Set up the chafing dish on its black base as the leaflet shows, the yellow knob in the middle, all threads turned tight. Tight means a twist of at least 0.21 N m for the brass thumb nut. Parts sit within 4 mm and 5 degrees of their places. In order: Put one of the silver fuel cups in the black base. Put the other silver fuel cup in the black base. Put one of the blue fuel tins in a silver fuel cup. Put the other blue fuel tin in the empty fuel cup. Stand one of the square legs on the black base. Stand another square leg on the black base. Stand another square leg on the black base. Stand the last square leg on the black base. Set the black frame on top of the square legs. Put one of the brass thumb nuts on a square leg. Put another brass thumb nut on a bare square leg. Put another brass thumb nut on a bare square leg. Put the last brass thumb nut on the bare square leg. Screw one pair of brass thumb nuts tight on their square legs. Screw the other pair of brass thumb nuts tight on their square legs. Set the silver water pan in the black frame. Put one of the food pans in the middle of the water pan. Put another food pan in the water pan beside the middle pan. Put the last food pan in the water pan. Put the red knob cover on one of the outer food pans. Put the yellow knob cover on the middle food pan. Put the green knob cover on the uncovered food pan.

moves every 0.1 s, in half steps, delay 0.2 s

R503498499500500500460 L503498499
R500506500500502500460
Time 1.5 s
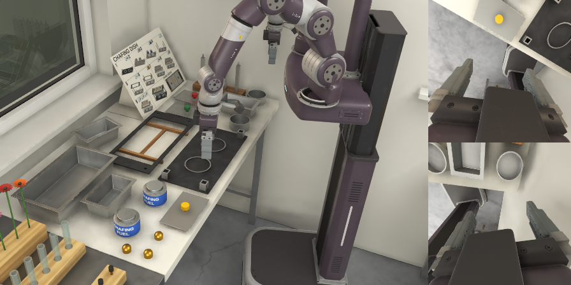C533 R567707738500600501509499600094e578586713 L500704555500600500508500600094e536589567

R499516504500504500460
R492536510500508500484
R487558517500512500500
R481582521500516500500
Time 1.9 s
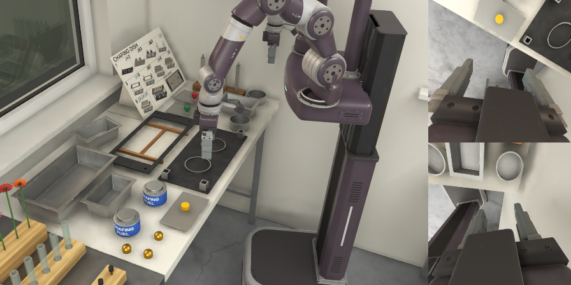C533 R567710739500600501511499599045e577587714 L500704555500600500508500600094e536589567

R477600526500520500500
R474610529502522501500
R474612529502522501500
R477604526502520501500
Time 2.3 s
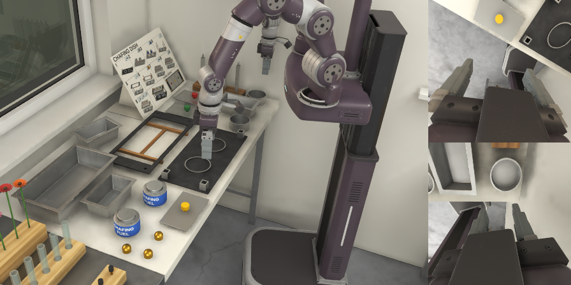C533 R562731744501600500525500597045e569606729 L500704555500600500508500600094e537589567

R481590521502518501500
R485566516501514503500
R491542512501510503500
R495520507
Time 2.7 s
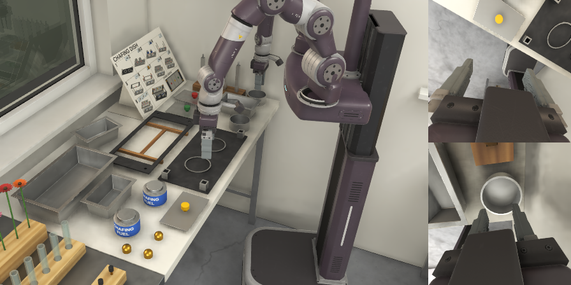C533 R558750749500600499537501593045e564625736 L500704555500600500508500600094e537589567

R499506502
L501500498
hold
R501498498
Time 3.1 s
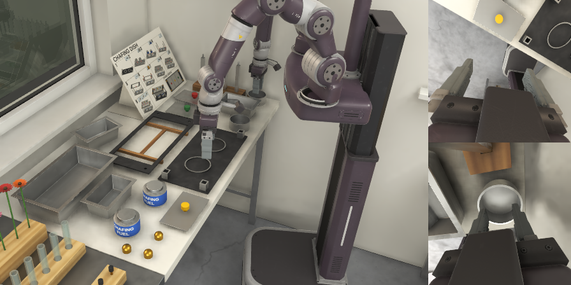C533 R557753750500600500539500592045e564627737 L500704555500600500508500600094e536589567

hold
hold
R503496497
hold
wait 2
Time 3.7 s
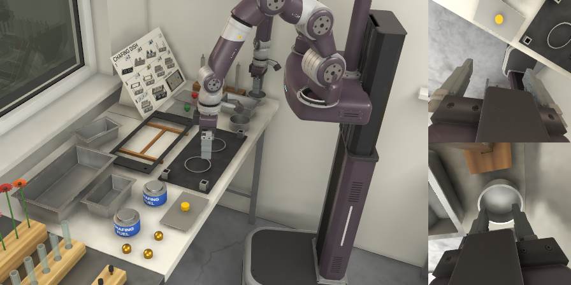C533 R557753750500600500539500592045e564627737 L500704555500600500508500600094e536589567

R502508501
R501518503
R501534503
R499542502
R500538500
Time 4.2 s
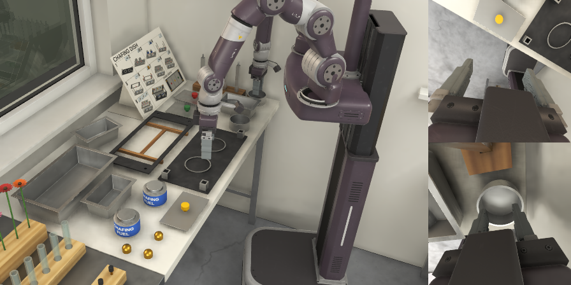C533 R557755750500600500539500592045e563629737 L500704555500600500508500600094e536589567

R502526501
R503512499
hold
hold
